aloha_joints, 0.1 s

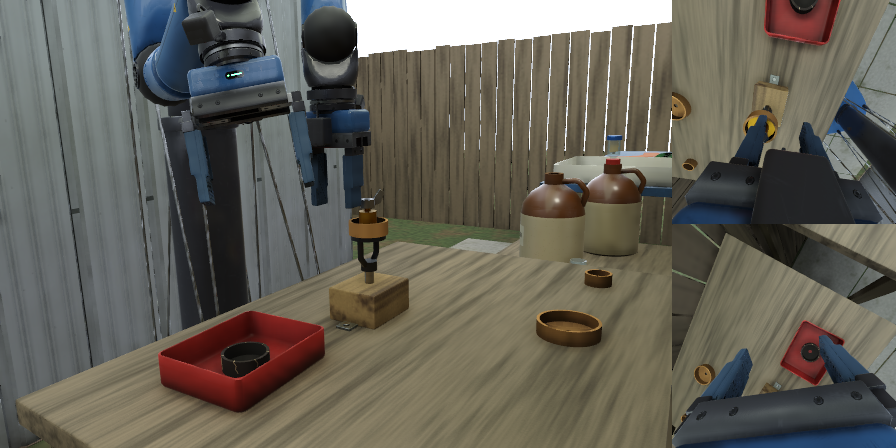R joints 20 8 103 0 -91 -155, 523 -377 234, 31 -11 -94, -69 -71 -14, 94. L joints -47 27 68 0 -94 -37, 436 -160 181, 0 0 -100, -99 -12 0, 48. Torso joints 840. Base. Camera 955 -736 303, -66 73 -20, 75 66 -4
[-0.813, 0.467, 1.182, -0.002, -1.648, -0.638, 0.51, 0.346, 0.135, 1.790, -0.003, -1.586, -2.700, 1.00, 0.840, 0.000, 0.000, 0.000]

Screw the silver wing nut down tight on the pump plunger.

[-0.822, 0.422, 1.252, -0.002, -1.674, -0.559, 0.51, 0.346, 0.133, 1.792, -0.003, -1.586, -2.699, 1.00, 0.840, 0.000, 0.000, 0.000]
